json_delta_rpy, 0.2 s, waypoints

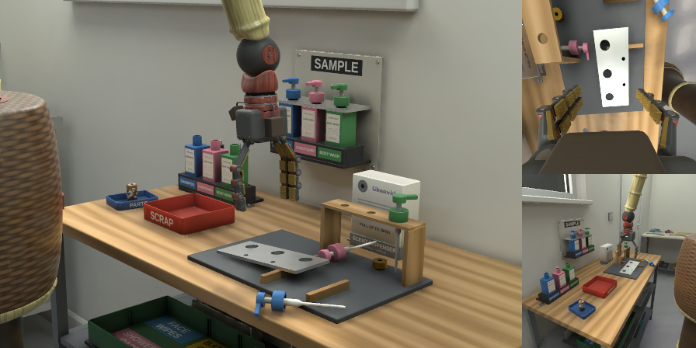R 579 -78 125, 3 -7 -100, -97 -23 -1, 110. Base. Camera -69 -1326 517, 44 87 -23, 89 -45 1

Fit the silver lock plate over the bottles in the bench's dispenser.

{"arm": {"position": {"x": -6.7, "y": -23.8, "z": -15.1}, "rotation": {"roll": -0.8, "pitch": 0.2, "yaw": 2.0}}, "base": {"forward": -0.1, "left": 0.0, "turn_left": 0.0}}
